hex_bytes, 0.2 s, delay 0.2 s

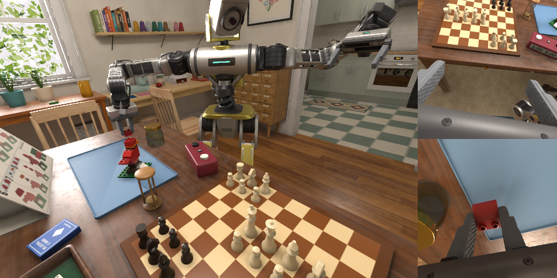R -382 314 777, -13 98 17, -79 0 -61, 30. L 438 76 637, -62 61 -49, -59 5 81, 110. Base. Camera 428, -3 43 90, 100 6 0

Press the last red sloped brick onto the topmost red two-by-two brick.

8638257A279D7FC631FFF800800800800800800000800800800
